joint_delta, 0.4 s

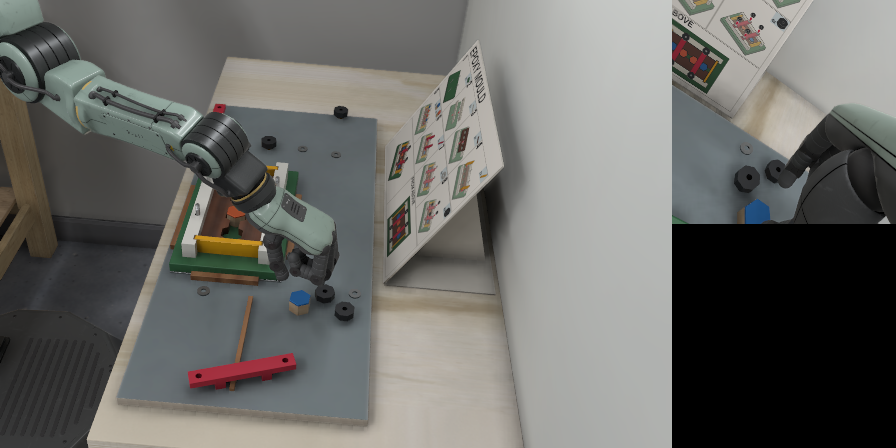R joints 33 28 68 17 -63 -29, 678 -303 93, -1 0 -100, 99 -13 -1, 22, tips 20 27 149, 20 85 150, 8 52 90, -13 48 80. Torso joints 816. Base. Camera 681 -1146 892, 4 77 -64, 100 0 7

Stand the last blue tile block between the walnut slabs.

R499500467503534493499t500500500i500500500m500500499r500500499 B500500500
